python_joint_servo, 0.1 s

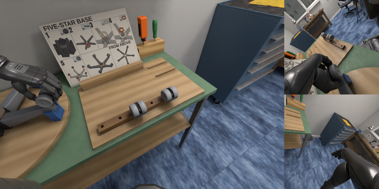R joints 124 88 -59 127 -80 104 -140, 325 -362 254, 1 0 -100, 100 0 1, 96, tips 15 -12 123, 21 106 124, 4 106 125, -13 107 122, -28 104 102. L joints 105 110 -73 111 126 -90 -52, 281 455 133, -2 3 -100, -51 86 4, 47, tips 14 -14 124, 21 -76 125, 4 -76 125, -13 -74 121, -28 -84 110. Torso joints 174. Base. Head 22 39. Camera 155 30 433, 61 29 -74, 37 -93 -7
right.servo_j([2.166, 1.538, -1.034, 2.223, -1.388, 1.817, -2.435])
right.gripper.move(0.096)
right.move_thumb(0.015, -0.012, 0.123)
right.move_index(0.021, 0.106, 0.124)
right.move_middle(0.004, 0.106, 0.125)
right.move_ring(-0.013, 0.107, 0.122)
right.move_little(-0.028, 0.104, 0.102)
left.servo_j([1.825, 1.923, -1.269, 1.938, 2.192, -1.575, -0.914])
left.gripper.move(0.047)
left.move_thumb(0.014, -0.014, 0.124)
left.move_index(0.021, -0.076, 0.125)
left.move_middle(0.004, -0.076, 0.125)
left.move_ring(-0.013, -0.074, 0.121)
left.move_little(-0.028, -0.084, 0.110)
torso.move(0.174)
base.move(0.000, 0.000, 0.000)
head.move(0.380, 0.676)

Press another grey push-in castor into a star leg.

right.servo_j([2.170, 1.536, -1.031, 2.221, -1.386, 1.823, -2.434])
left.servo_j([1.823, 1.915, -1.253, 1.929, 2.201, -1.597, -0.904])
left.gripper.move(0.032)
left.move_thumb(0.019, -0.055, 0.112)
left.move_index(0.021, -0.055, 0.120)
left.move_middle(0.004, -0.064, 0.122)
left.move_ring(-0.013, -0.069, 0.121)
